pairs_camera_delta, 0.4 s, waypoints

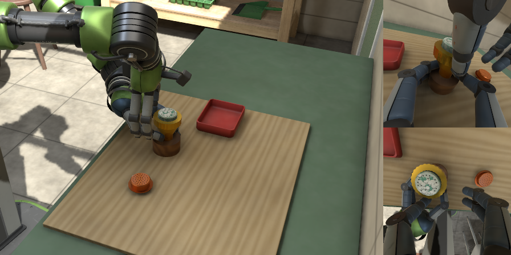R -88 -13 915, -4 81 59, -18 57 -80, 59, tips 0 -39 145, 12 37 146, -12 37 146. L -58 12 961, 71 59 -39, -62 26 -74, 30, tips 0 18 145, 12 -20 147, -12 -38 146. Camera 622, 4 -81 -59

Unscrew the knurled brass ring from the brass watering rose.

R: position x=+24 y=+32 z=-44 rotation rx=+0.1 ry=-1.5 rz=-0.8 grip=+6 thumb thumb_x=+0 thumb_y=-2 thumb_z=+0 index index_x=+0 index_y=+3 index_z=+0 middle middle_x=+0 middle_y=+3 middle_z=+0 | L: position x=-1 y=+0 z=+0 rotation rx=-0.2 ry=+0.0 rz=+0.4 grip=-15 thumb thumb_x=+0 thumb_y=-23 thumb_z=-10 index index_x=+0 index_y=+19 index_z=-7 middle middle_x=+0 middle_y=+20 middle_z=-4
